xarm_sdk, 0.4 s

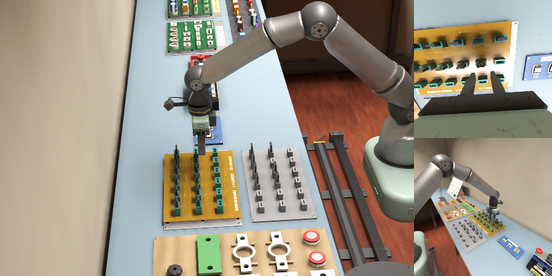R 625 -38 886, 0 0 -100, 1 -100 0, 34. Base. Camera 632 1659 1984, -1 -85 -53, -100 4 -4
arm.set_servo_cartesian([625.2, -37.7, 886.0, 179.9, -0.1, 0.3])
arm.set_gripper_position(261)
base.move(0.0, 0.0, 0.0)

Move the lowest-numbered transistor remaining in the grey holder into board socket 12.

arm.set_servo_cartesian([537.1, -57.9, 887.0, 179.9, 0.0, 0.4])
base.move(0.0, -0.1, 0.0)
